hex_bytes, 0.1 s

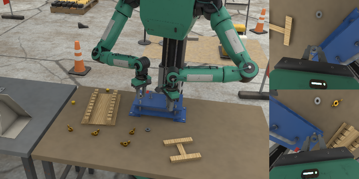R 48 877 1333, 0 100 0, -83 0 -56, 29. L 207 892 1240, -1 100 0, -34 0 94, 27. Base. Camera 1879, 1 53 85, 100 -1 0

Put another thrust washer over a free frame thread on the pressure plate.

800800800800800800FFF72485D7CE7FD7FF733FEE800800800
